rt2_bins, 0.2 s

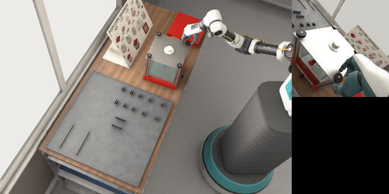R 520 -420 235, 0 0 -100, 100 -9 0, 23, tips 15 21 124, 15 72 125, 6 44 73, -10 41 63, -22 40 57. Base. Camera 940 754 1583, -10 -51 -86, -100 5 8

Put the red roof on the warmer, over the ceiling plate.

0 128 128 130 128 128 128 195 128 128 128 128 128 128 128 128 128 128 128 129 128 128 129 128 128 128
